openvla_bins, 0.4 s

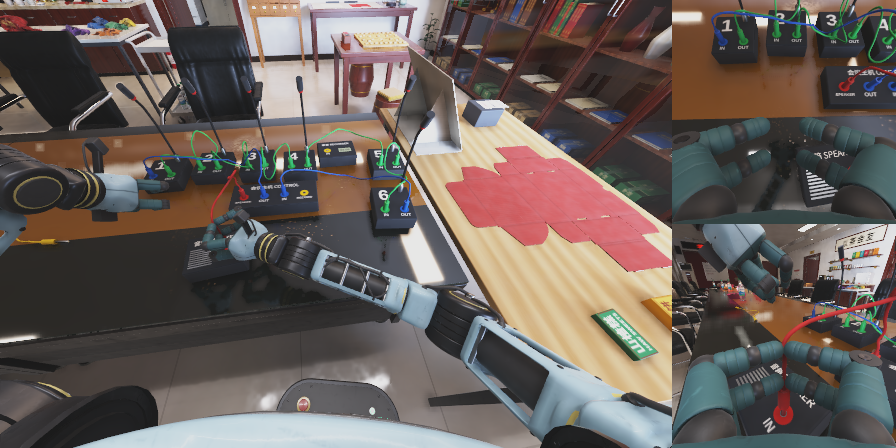R -274 9 498, -92 -27 27, 38 -71 59, 0, tips 19 -8 109, 19 8 109, -19 8 109, -19 -8 109. L -407 -53 492, -7 0 100, 99 -8 7, 24, tips 19 20 109, 19 -20 109, -19 -21 109, -19 20 109. Base. Head 4 50. Camera 510, 0 -64 -77

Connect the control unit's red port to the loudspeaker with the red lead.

128 139 140 128 128 128 0 128 129 127 128 126 126 128 126 126 128 130 126 128 128 128 128 128 128 55 128 128 128 128 128 128 128 128 128 128 128 128 128 128 128 128 128
